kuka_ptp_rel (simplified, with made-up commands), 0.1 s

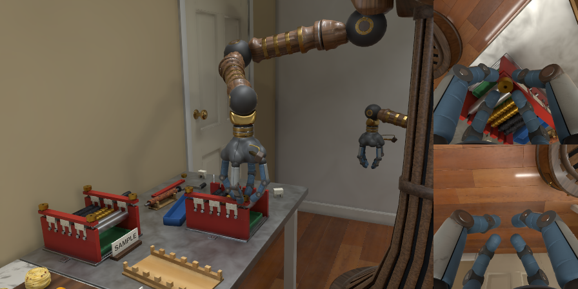R joints -50 -24 51 117 18 -101 -66, 421 -357 725, 0 -1 -100, 32 95 -1, 31, tips 0 -25 178, 26 0 179, 0 26 178, -26 0 179. L joints 30 83 112 116 -73 -74 149, 125 730 908, 0 1 -100, -49 87 1, 37, tips 0 28 179, 29 0 179, 0 -29 179, -28 0 179. Torso joints 413. Base. Camera -685 1362 1309, 81 -54 -23, -56 -83 -3

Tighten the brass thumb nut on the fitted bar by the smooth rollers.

L: PTP_REL {A1 0.01, A2 -0.06, A3 -0.01, A4 -0.03, A5 0.01, A6 -0.03, A7 -0.21}
L: GRIP(15.2)
L: SET_thumb({thumb_x 0.0, thumb_y -3.3, thumb_z 0.1})
L: SET_index({index_x -3.1, index_y 0.0, index_z 0.1})
L: SET_middle({middle_x 0.0, middle_y 3.3, middle_z 0.1})
L: SET_ring({ring_x 3.3, ring_y 0.0, ring_z 0.1})
